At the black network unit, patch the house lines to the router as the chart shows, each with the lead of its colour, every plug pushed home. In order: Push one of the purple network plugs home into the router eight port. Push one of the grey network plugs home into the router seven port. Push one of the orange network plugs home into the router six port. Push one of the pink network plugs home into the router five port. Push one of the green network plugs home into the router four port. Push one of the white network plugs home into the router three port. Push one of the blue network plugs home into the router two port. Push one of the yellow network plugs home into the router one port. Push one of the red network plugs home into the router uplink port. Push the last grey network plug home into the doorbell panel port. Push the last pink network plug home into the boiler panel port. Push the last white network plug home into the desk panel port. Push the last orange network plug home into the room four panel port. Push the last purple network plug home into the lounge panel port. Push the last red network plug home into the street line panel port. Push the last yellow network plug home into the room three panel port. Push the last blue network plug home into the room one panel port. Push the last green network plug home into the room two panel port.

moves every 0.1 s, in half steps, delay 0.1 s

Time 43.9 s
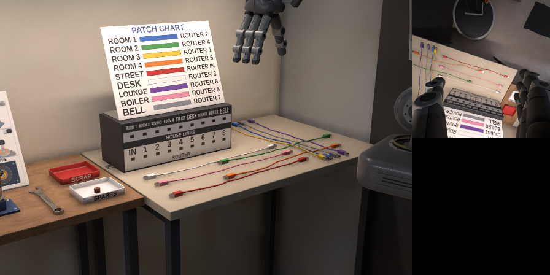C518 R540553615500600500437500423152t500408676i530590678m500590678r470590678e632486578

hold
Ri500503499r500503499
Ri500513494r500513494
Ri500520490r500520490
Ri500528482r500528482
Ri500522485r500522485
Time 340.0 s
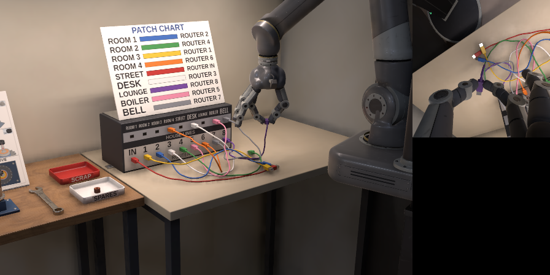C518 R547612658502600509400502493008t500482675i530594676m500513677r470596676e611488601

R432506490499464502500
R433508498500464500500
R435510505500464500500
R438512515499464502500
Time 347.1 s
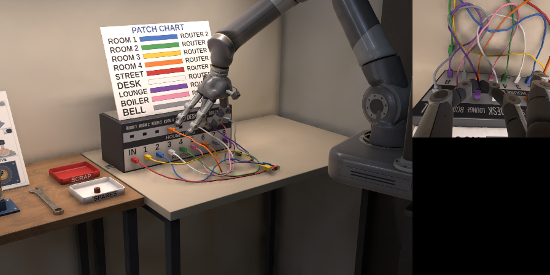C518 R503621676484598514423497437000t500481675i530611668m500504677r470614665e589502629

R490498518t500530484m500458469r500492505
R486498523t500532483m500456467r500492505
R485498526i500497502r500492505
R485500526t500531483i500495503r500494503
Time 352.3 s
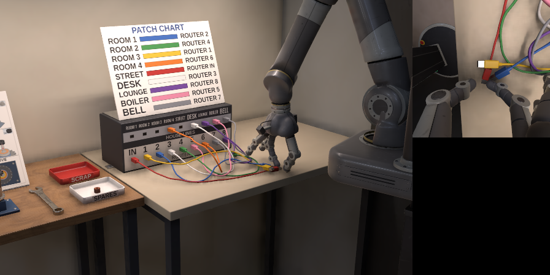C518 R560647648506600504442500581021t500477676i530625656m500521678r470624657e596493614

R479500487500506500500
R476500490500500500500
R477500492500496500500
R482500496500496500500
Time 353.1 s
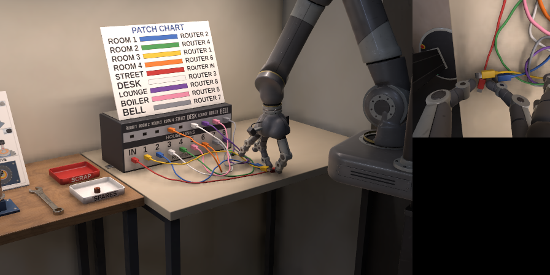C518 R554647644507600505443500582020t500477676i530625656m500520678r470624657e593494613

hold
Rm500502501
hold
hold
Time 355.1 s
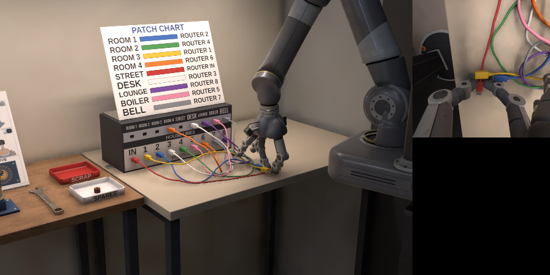C518 R551647644507600504444501583013t500479676i530625656m500515679r470624657e591495614

Rt500512495i500493506m500483492r500493506
R502506501i500492506r500492506
R504498495i500492506r500492506
R508490488i500492506m500485494r500492506
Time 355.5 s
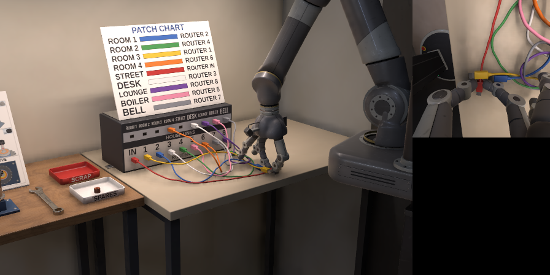C518 R552648644507600504444501583009t500480675i530617662m500513677r470617663e591495614

R514486477i500492505r500492505
R516486472500500500500i500492505r500492505
R513482475i500492505r500492505
R509476480i500493504r500492504
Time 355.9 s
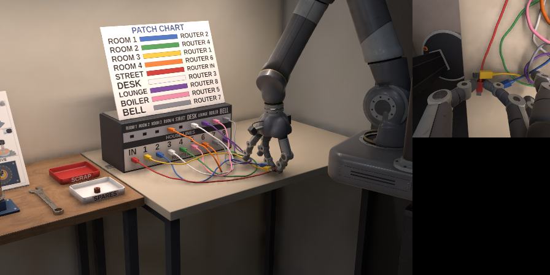C518 R554645639506600504444500583010t500480675i530608669m500513677r470608669e595493610

R506470483i500493504r500492504
R502472488i500493504r500493504
R502484494
Ri500494503r500496503
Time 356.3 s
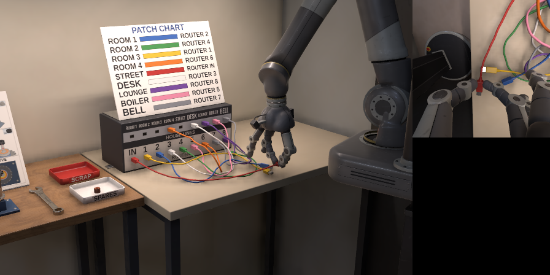C518 R555639636506600504444500583010t500480675i530600673m500513677r470599674e601490604

hold
hold
R489480501t500514495i500500501m500481491r500499500
R480462502500498500500t500521491i500502499m500469483r500501499
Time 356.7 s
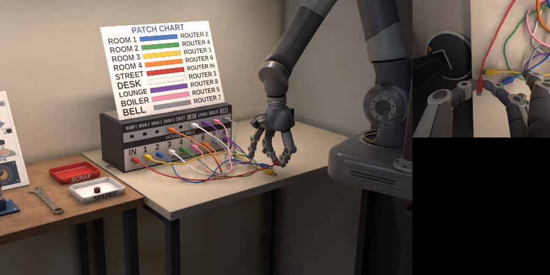C518 R555638636507600504444501583009t500480675i530595676m500513677r470596676e602490604

R477462501500484500500t500525489i500501500m500465480r500501499
R478470501500472500500i500499500m500464479r500500499
R474470502500466500500r500499501
R472468501498464499500i500498501
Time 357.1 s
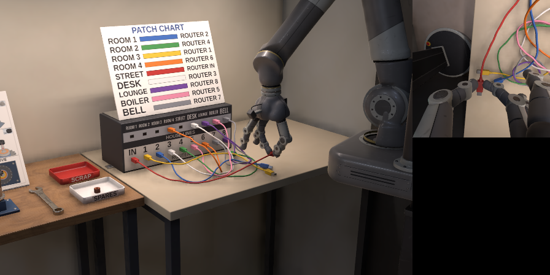C518 R550630636506600505433500574008t500481675i530596676m500513677r470596675e605489601

R468468502499464497500r500499501
R464468500501464498500
R460470499500464500500
R456470498500464500500
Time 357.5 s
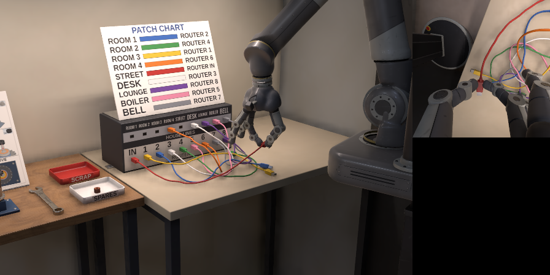C518 R543623637505600507415501552008t500481675i530595676m500513677r470595676e606488600

R454472499500464500500
R449476500500464500500
R448478504500464500500
R446480505500464500500
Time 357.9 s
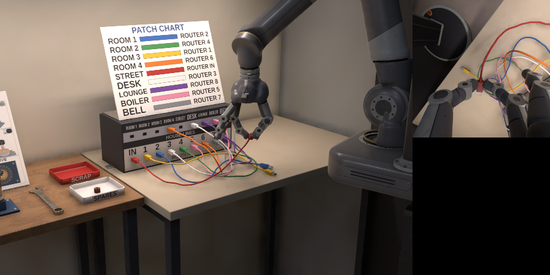C518 R532617637503600508403501526008t500481675i530595676m500513677r470595676e603489601

R444486509500464500500
R445490513500466500500
R446494517500466500500
R446496522500464500500
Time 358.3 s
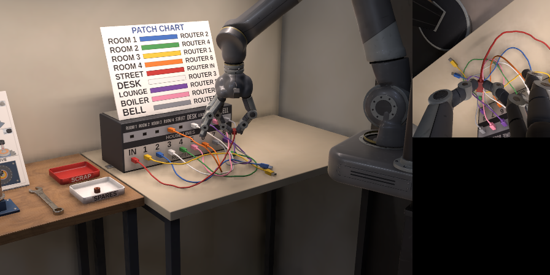C518 R519614639502600508400502499008t500481675i530595676m500513677r470595676e597491605

R447500524500464500500
R449506527500464500500
R452510528499464502500e471520537
R454510529499464502500e475520538
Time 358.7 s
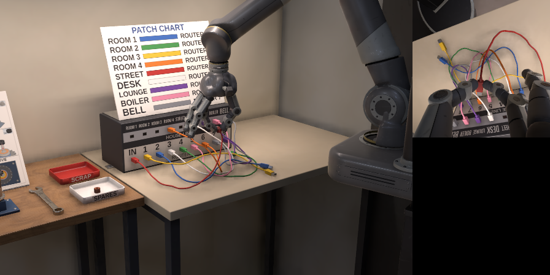C518 R508615645500600508404503471008t500481675i530595676m500513677r470595676e589495611

R459510533502464501500
R459512533502464501500
R460512531501464503500
R462510531499468502500
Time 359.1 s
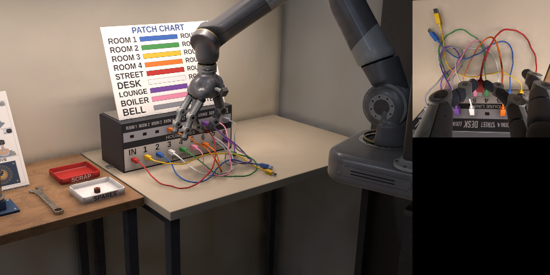C518 R498617652498600508416503445008t500481675i530595676m500513677r470595676e583500619

R457510540500480500500
R448512548502492501500
R454510543
R469504534
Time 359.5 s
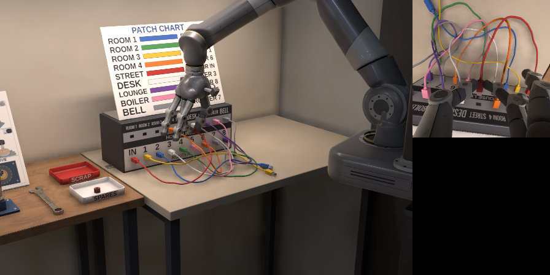C518 R488620661497600508424503435008t500481675i530595676m500513677r470595676e576507626

R484500522
R492500510
R497500503
hold
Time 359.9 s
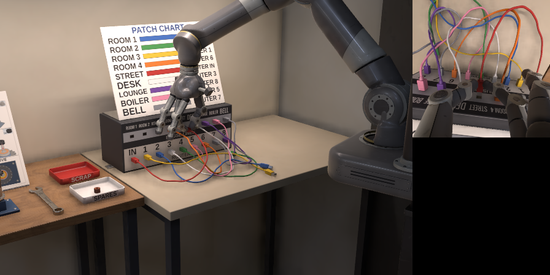C518 R485620665497600508424502435008t500481675i530595676m500513677r470595676e572511629

hold
R499500502
R498500506499498502500
R497500508
R496498505
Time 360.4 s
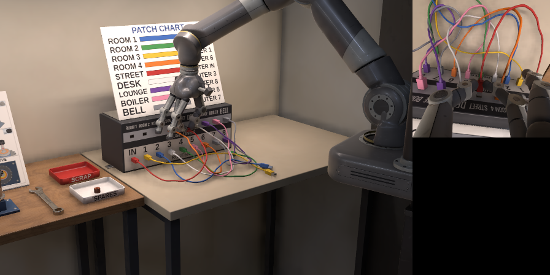C518 R484620666496600508425502434008t500481675i530595676m500513677r470595676e572511630

R495498503
R496500505
R498502506
R498502506502498501500
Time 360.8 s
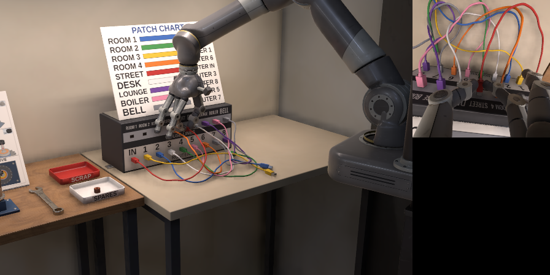C518 R484620667495600508425502434008t500482675i530595676m500513677r470595676e572511630

R496500507503494503500
R494500511503494503500
R496500511503496503500
hold
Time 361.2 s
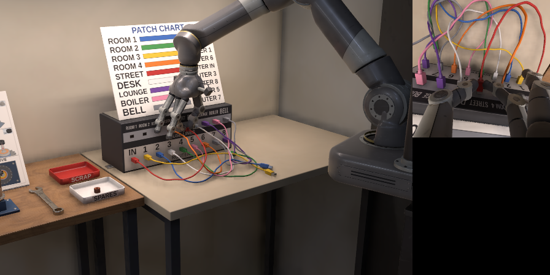C518 R483620668494599509427502432008t500482675i530595676m500513677r470595676e572512631

R496500505
hold
hold
R499500502500500500500
hold
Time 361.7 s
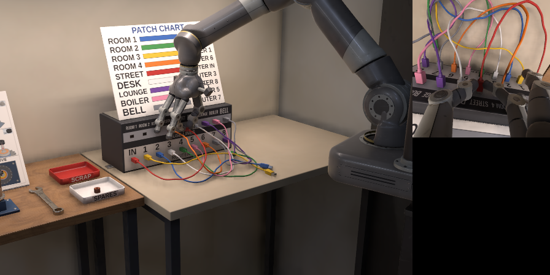C518 R483620668493599510427502432008t500482675i530595676m500513677r470595676e572511630

hold
hold
R500500500
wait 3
R499500504502500501500t500517493m500473487
R498500506504500501500t500505498m500492497
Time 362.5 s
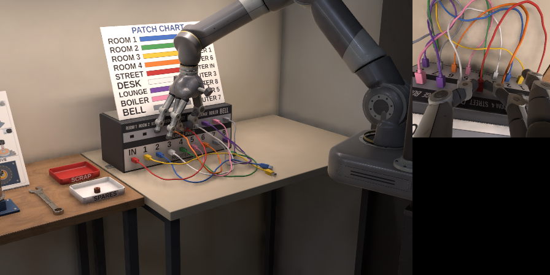C518 R483620668494599510427502432008t500482675i530595676m500513677r470595676e572511630

R499500504503500503500t500499500m500501500
R499500502503500503500t500498500m500502500
R504502493504504508500t500497500m500502500
R512506483502506511500
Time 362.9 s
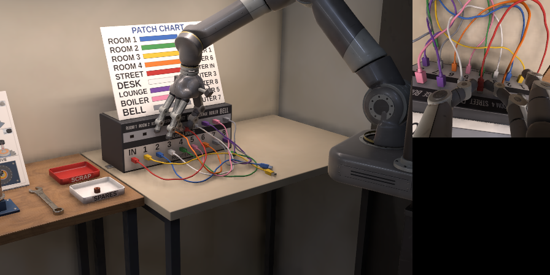C518 R483620668491599512427502432013t500480675i530595676m500516678r470595676e573510629

R517506476501506511500t500498500
R514504477501506511500t500498501i500530480m500496500r500530480
R509504486500506506500m500495500
R504502495499502502500i500525483
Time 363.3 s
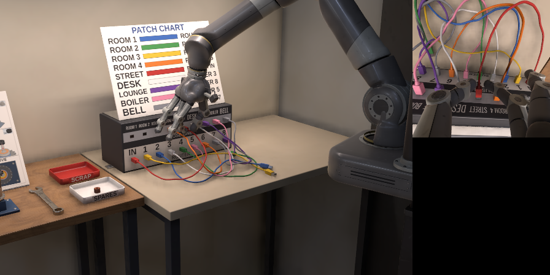C518 R486621664484598514423497436014t500477675i530608669m500515678r470608669e578506626

Rm500495500
R499500502m500495500r500503498
R499498502t500501500m500498500
R499498504t500512496i500497503m500485493r500497503
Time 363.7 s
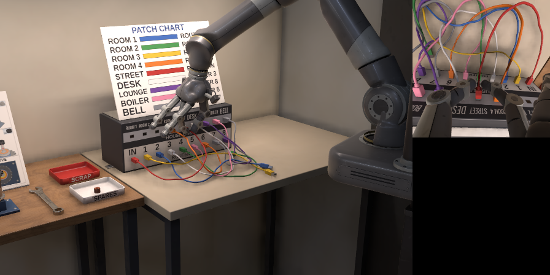C518 R486621663484598514423496436009t500476676i530625657m500509678r470625656e578505626

Rt500504500i500501500m500498500r500499500
Rt500504500
R500500500t500503499i500500499m500497499r500501499
Rt500511496i500496503m500484492r500497503
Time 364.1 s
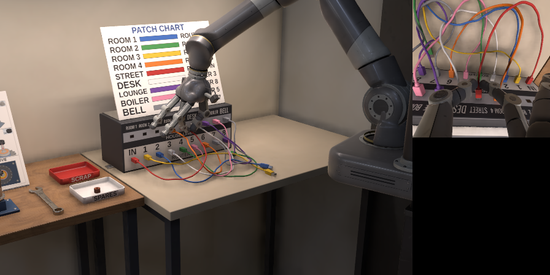C518 R486621664484598514423496436002t500481676i530624657m500506677r470623657e578505626

Rt500514494i500492507m500479489r500494505
R498500499t500515494i500492506m500478488r500492506
R494500498i500494505r500492506
R494500500t500515494i500494504m500478488r500492506
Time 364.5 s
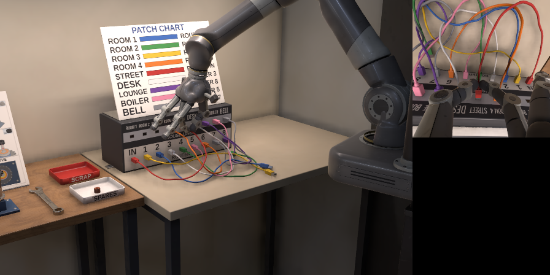C518 R485621664484598514423496436000t500482675i530614666m500505677r470617662e578505626

R493498502i500493505m500477487r500492505
R494498504t500519492m500472484r500492505
R493500508t500522490m500467480r500492505
R491502514t500525488i500500499m500463476r500493504
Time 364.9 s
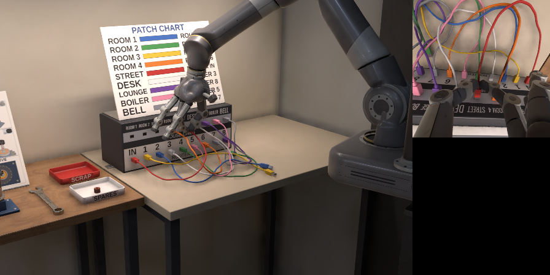C518 R484621663484598513423496436000t500482675i530607671m500505677r470608668e577506626

R490500518t500528485i500501499m500459471r500493504
R486498523t500531483m500456467r500493504
R485498526i500495503m500455466r500494503
R483500530i500495503r500494503
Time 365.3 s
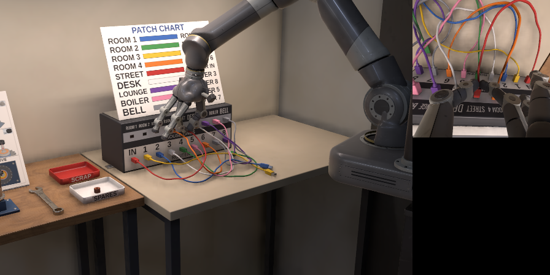C518 R483621664484598513423496436000t500483675i530608670m500505677r470600673e576507627

R483500526
R490500516i500497501r500497502
R498502506i500498501
R504502499i500498501
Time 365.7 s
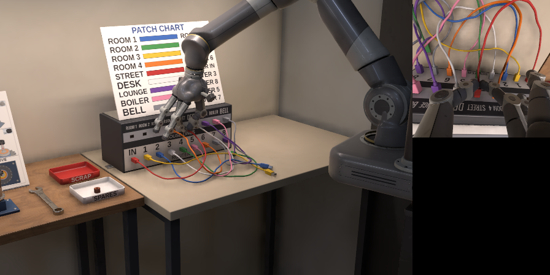C518 R483621665485598513423496436000t500483675i530601674m500505677r470595676e576507628

R506502494i500496502
R506500496i500497501
R503500497
Ri500498501
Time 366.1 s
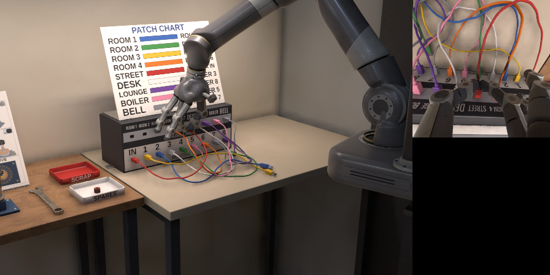C518 R484621664484598514423496436000t500483675i530598675m500504677r470595676e577506626

Ri500497501
Rm500456467
R501500496t500522489i500506497m500468478r500508496
R502498494500502500500t500507497i500519489m500494494r500519490
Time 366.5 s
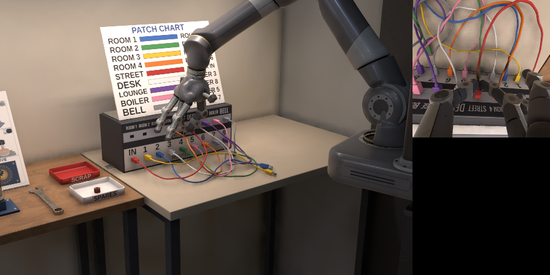C518 R484621664484598514423496436000t500483675i530595676m500504677r470595676e577506626

R511488487500508500500t500495501i500520488m500514501r500523486
R524478474499518497500t500493501i500516489m500518501r500520486
R539472458499538497500t500492502i500514489m500519503r500512490
R549470455499556497500t500495501i500510492m500510501r500510491
